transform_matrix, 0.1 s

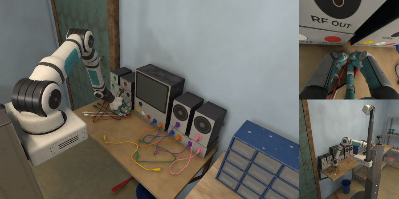R 629 204 21, 58 -37 -73, -70 -68 -21, 14, tips 0 -16 147, 15 -5 146, 10 13 147, -5 13 145, -12 -8 145. Base. Camera -96 -623 853, 63 55 -55, 69 -72 7
matrix: 0.420 -0.699 0.579 0.629 -0.631 -0.683 -0.366 0.204 0.652 -0.211 -0.728 0.021; gripper: 0.014; thumb: 0.000 -0.016 0.147; index: 0.015 -0.005 0.146; middle: 0.010 0.013 0.147; ring: -0.005 0.013 0.145; little: -0.012 -0.008 0.145
base: 0.000 0.000 0.000

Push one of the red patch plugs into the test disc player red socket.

matrix: 0.422 -0.699 0.577 0.629 -0.631 -0.684 -0.367 0.203 0.651 -0.210 -0.730 0.016; gripper: 0.017; index: 0.016 -0.005 0.146; middle: 0.009 0.013 0.147; ring: -0.013 0.013 0.148; little: -0.018 -0.002 0.148
